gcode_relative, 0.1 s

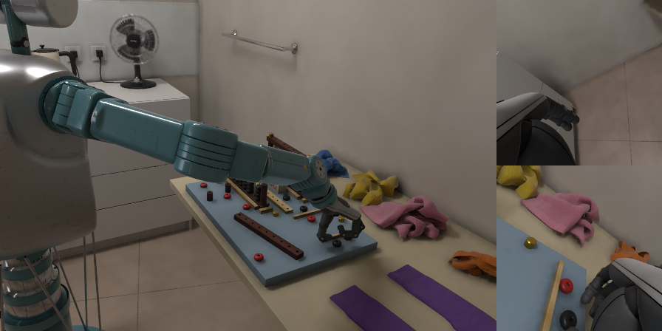R 455 -664 839, 1 0 -100, 72 -69 1, 21, tips 17 22 106, 17 72 107, 6 44 74. L 317 345 825, -14 -1 -99, -99 0 14, 96, tips 15 12 123, 21 -106 124, 4 -106 125. Base. Camera -330 -959 1385, 74 54 -40, 61 -79 4

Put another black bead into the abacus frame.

T1 G91 G1 X-0.2 Y0.7 Z-5.5 A0.0 B0.0 C0.0 S16.2
T1 M100 (thumb) 0.0 6.4 0.3
T1 M100 (index) 0.1 -5.7 -0.5
